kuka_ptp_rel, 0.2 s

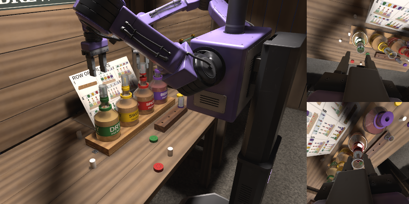R joints 129 20 52 93 -29 -83 118, 504 -73 295, 0 0 -100, -63 -77 0, 34. L joints 144 39 42 100 -25 -93 69, 498 219 358, 0 0 -100, 2 -100 0, 47. Torso joints 746. Base. Camera -190 795 671, 52 -72 -46, -81 -58 -1

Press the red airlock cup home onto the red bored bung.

R: PTP_REL {A1 -1.01, A2 -0.14, A3 -0.40, A4 0.35, A5 -1.44, A6 1.47, A7 -0.07}
R: GRIP(0.0)
L: PTP_REL {A1 0.04, A2 0.07, A3 -0.02, A4 0.06, A5 -0.02, A6 0.00, A7 0.00}
L: GRIP(47.4)
